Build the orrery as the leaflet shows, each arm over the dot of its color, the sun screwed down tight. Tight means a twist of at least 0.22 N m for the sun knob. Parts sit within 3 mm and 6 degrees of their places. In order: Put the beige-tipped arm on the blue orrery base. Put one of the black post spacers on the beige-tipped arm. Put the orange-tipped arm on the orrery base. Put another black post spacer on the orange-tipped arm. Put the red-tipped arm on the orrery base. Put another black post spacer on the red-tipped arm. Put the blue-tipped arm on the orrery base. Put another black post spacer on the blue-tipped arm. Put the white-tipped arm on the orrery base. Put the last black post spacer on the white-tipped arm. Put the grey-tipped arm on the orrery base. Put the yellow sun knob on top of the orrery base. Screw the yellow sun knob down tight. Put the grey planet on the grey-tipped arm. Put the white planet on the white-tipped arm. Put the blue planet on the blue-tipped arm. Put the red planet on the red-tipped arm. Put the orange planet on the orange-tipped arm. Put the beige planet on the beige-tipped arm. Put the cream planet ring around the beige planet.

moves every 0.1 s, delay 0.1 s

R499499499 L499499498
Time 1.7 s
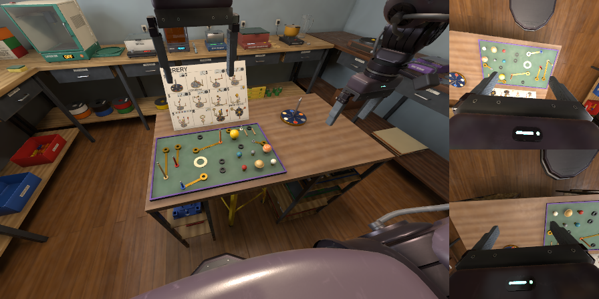C549 R591572342500600500403500474110e602501268 L487534327500600500403500474110e454483242

R499498499 L499498498
R499495498e499496502 L499496499e501497503
R499491498e500492502 L499492499e501493503
R500487498e500488502 L499488498e501489503
R500484498e500485502 L499484498e501485503
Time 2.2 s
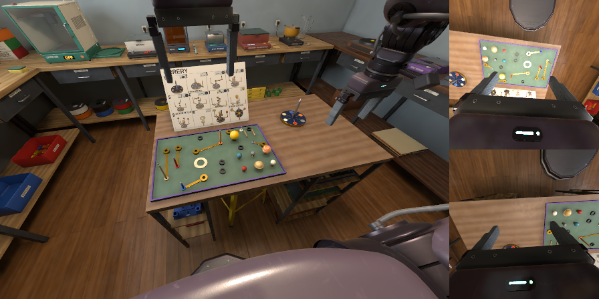C549 R591572342500600500403500474110e602501267 L487534327500600500403500474110e454483242

R499480499e499481502 L499481498e501482503
R499477499e498479503 L499478498e501481503
R499474499e497478502 L499475498e502481503
R499474498e497478502 L499474499e502481503
R499478498e499479502 L499477498e502481503
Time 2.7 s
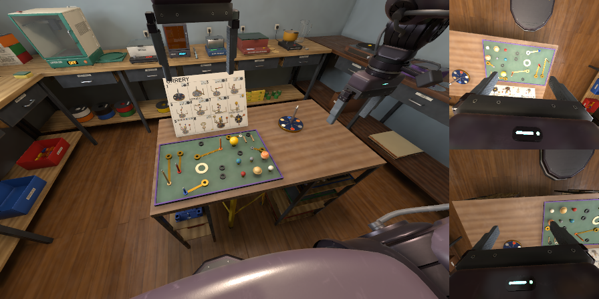C549 R591570342500600500403500474110e601500267 L487532327500600500403500474110e454483242

R499479499e499480502 L499479498e502481503
R499480499e499480503 L500481499e501481503
R499479499e499480503 L500480499e501481503
R499479498e499480502 L499479498e501481503
R499479498e500481502 L499479498e501481503
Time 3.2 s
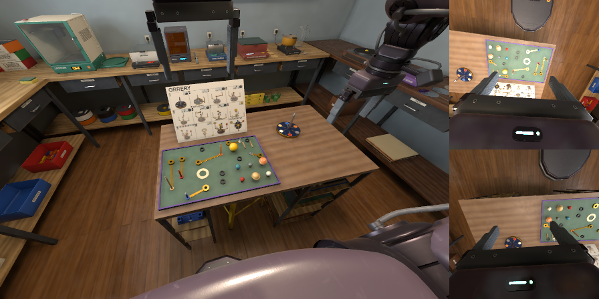C549 R591570342500600500403500474110e601501267 L488532327500600500403500474110e454484242

R499479498e499480502 L499479498e501481503
R500479499e499480503 L499480498e501481503
R500480499e500481503 L498481499e501481503
R499479499e499480502 L499479499e502481503
R499479498e499479502 L499479498e502481503
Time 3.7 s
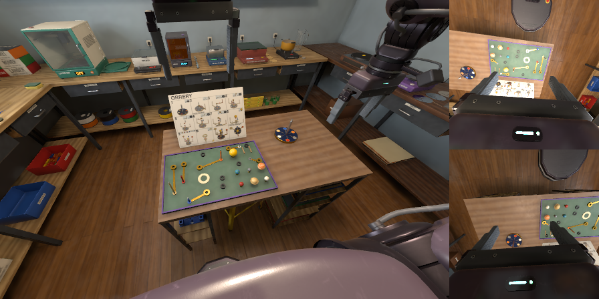C549 R591570342500600500403500474110e601502267 L488532327500600500403500474110e454484242

R499478498e499479502 L499478498e501481503
R499478498e499480502 L499479498e501481503
R499479498e499480503 L499480498e501481503
R499479498e499480503 L499480498e502481503
R499480499e500480503 L499480498e501481503
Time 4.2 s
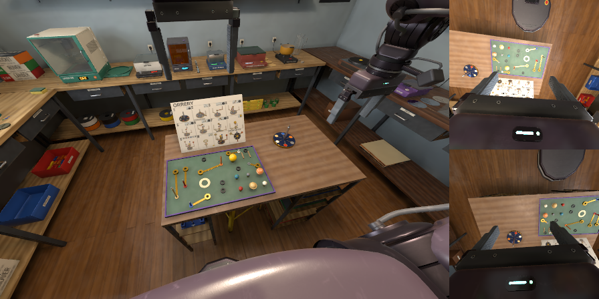C549 R591570342500600500403500474110e601500267 L487532327500600500403500474110e454483242

R499479499e499480503 L499479498e501481503
R499478498e499480502 L499478498e502481503
R499478498e499480502 L499478498e502481503
R499479498e499480503 L499479498e501481503
R499480498e499480503 L499480498e501481503
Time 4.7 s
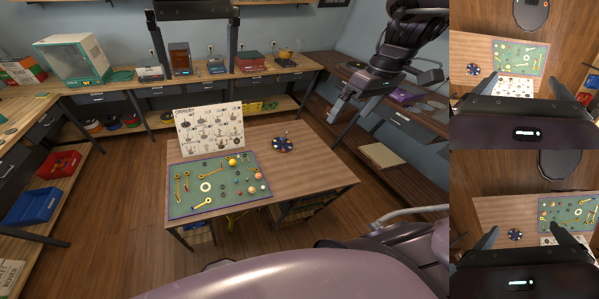C549 R591570342500600500403500474110e601500267 L488532327500600500403500474110e454483242

R499479498e499480503 L499480499e501481503
R499479499e499480503 L499480499e501481504
R499479499e499479503 L498479498e502481503
R499479498e499480502 L498480498e502481503
R499479498e499480502 L499479498e501481503
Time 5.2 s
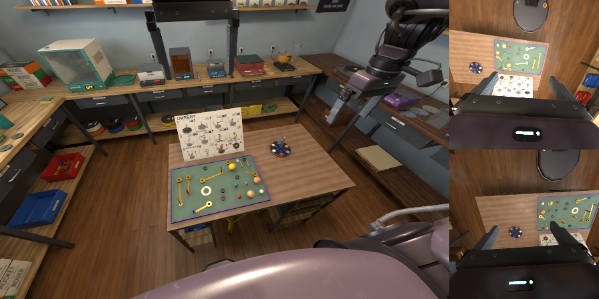C549 R591570342500600500403500474110e601501267 L487532327500600500403500474110e454483242

R499480498e500480503 L499480497e501481503
R499483498e501481503 L499483498e501481503
R499487498e502485503 L499488498e501484504
R499491498e500490503 L499492498e501490503
R499494498e499495502 L499495498e501497503
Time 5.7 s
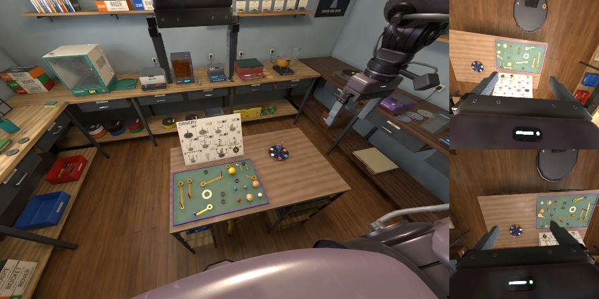C549 R591572342500600500403500474110e602501267 L487534327500600500403500474110e453483242

hold
R499498498
hold
hold
L497502497505496498500
L495505497510492495500
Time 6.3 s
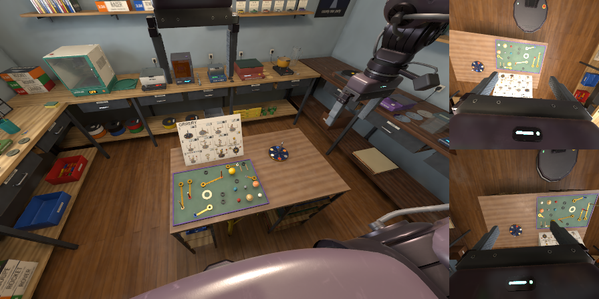C549 R591572342500600500403500474110e602501267 L487535326501600502404502472110e452482240

L492509496514488492500e469494487
L488514495519483489500e448497489
L485518495522480487500e432504492
L485520496522478485500e428514499
L486522497521477483500e432523506
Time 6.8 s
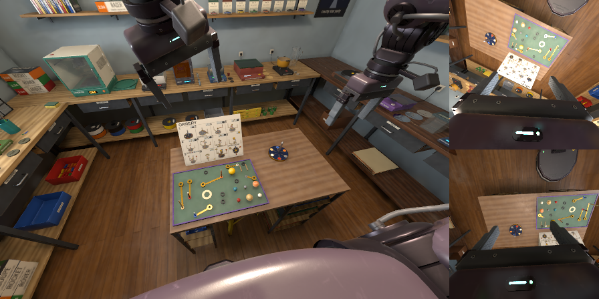C549 R591572342500600500403500474110e602501268 L482544325515591539422535449110e421483234

L488523497518477481500e440529511
L488524497513475480500e450532517
L487526496507473479500e462532520
L486528496501473479500e475525515
L484528496496473479500e485517509
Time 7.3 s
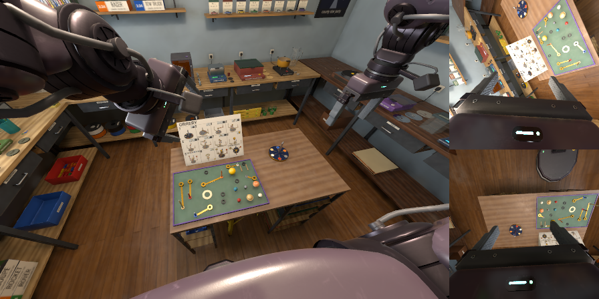C549 R591572342500600500403500474110e603501267 L475558324519573565473568432110e397499241

L484528495494472478500e489513507
L485528495494472478500
L485527495495473479500
L485527496495473478500
L486527496495472478500
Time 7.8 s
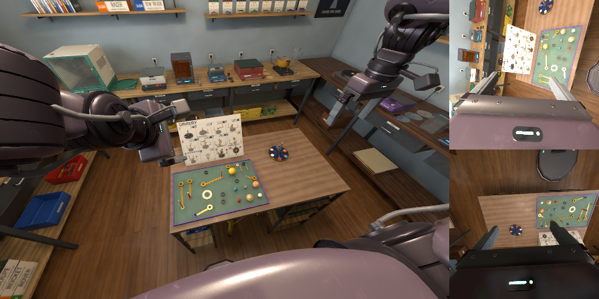C549 R591572342500600500403500474110e602501267 L466575323515573566545555430110e391507245

L486527496495472478500e494511507
L487526495496473478500
L487525495496473478500
L486525495497473478500
L486525496497472478500
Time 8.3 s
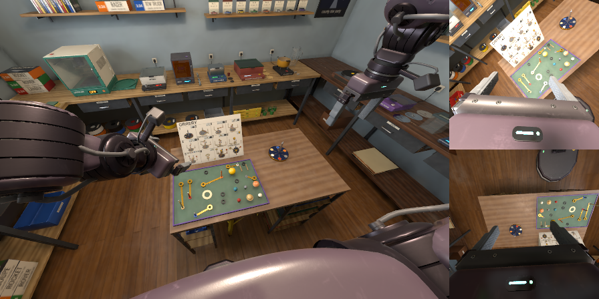C549 R591572342500600500403500474110e602501267 L460589321511573567588524459110e386515248

L486525496497472478500
L487525496497473478500e494514505
L487525496497473478500
L487524496498472478500
L487525495498472478500
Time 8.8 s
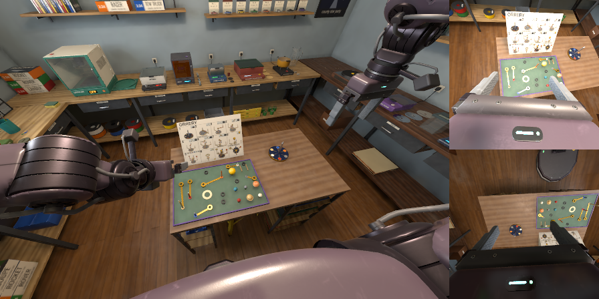C549 R591572342500600500403500474110e603501267 L453603320506573568598482511110e382524251

L486525495498473478500
L486525496499473478500e492519499
L486525496499472478500
L487525496498472478500
L487525496497473479500
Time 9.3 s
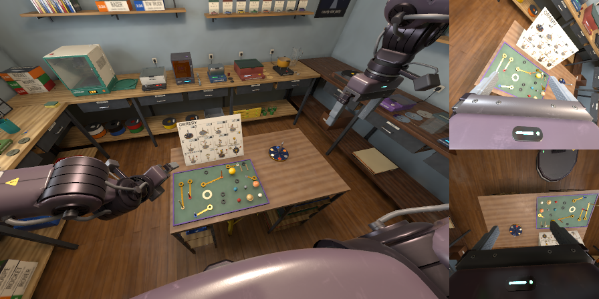C549 R591572342500600500403500474110e603501267 L445619318501575567558445560110e378535251

L487525496497472479500
L487525496496472479500e496516499
L487525496495472480500e498512500
L487525495494472480500
L487525496493471481500
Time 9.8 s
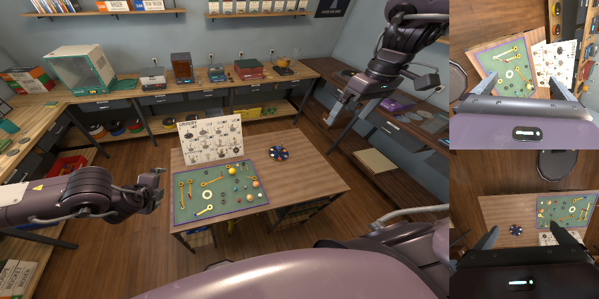C549 R591572342500600500403500474110e603501267 L438633317497581558495442581110e375544249

L486525496492470482500
L487525496492470483500
L486526496492470484500e501511505
L487526496492470485500e503510505
L486526496492469486500e502512506
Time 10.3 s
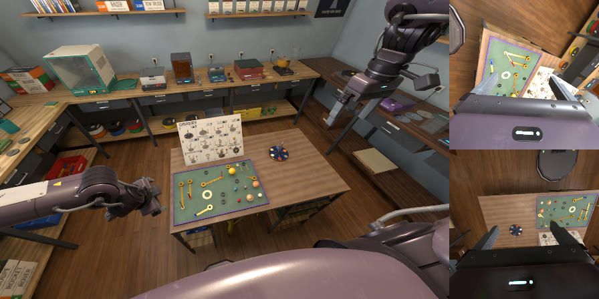C549 R591572342500600500403500474110e603501267 L431647315494590543439462570110e376551251

L486527496492468487500e503513507
L486528496492468487500e502512506
L486528496491468488500
L486528496490468490500
L487529496488468491500
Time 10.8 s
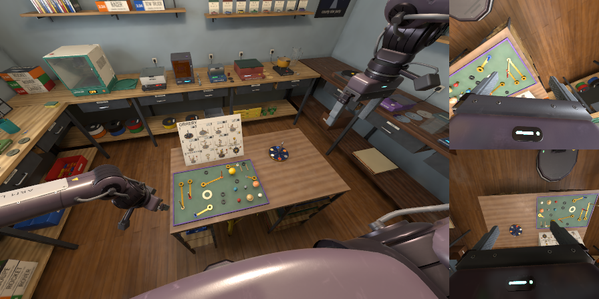C549 R592572342500600500403500474110e603501267 L423664314495598521402491518110e378559254

L487530496487469492500
L490522497490477494500
L496509498
hold
hold
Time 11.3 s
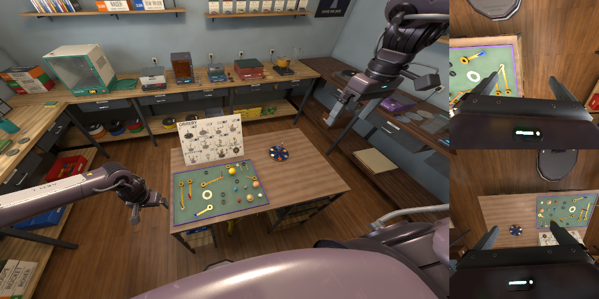C549 R592572342500600500403500474110e603501267 L420672313498600508400499491110e380564257

L499498498500500500500
L499499499
L498503500499498500500
L495516499495490499500e508506511
L491526497493484497500
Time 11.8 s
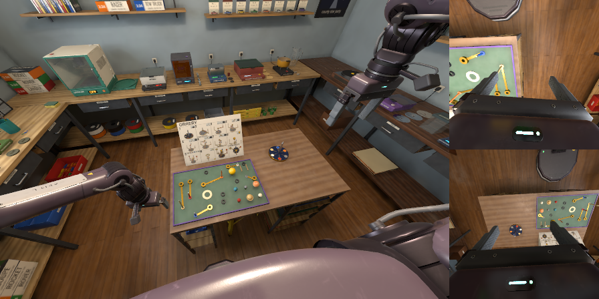C549 R591572342500600500403500474110e603501267 L418676313499600503402500481110e382565260

L492525497495488498500
L496519497
L499510498
hold
hold
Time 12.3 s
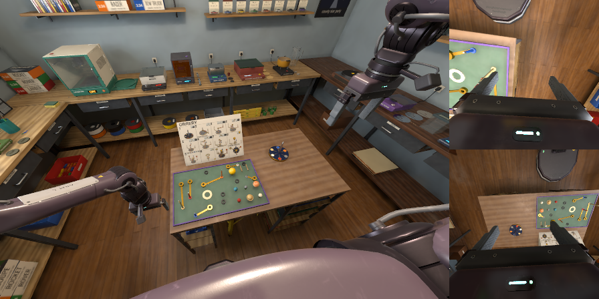C549 R592572342500600500403500474110e603501267 L417683312500600500403500474110e384570261

L499500499
L499500499
hold
hold
hold
R500499498
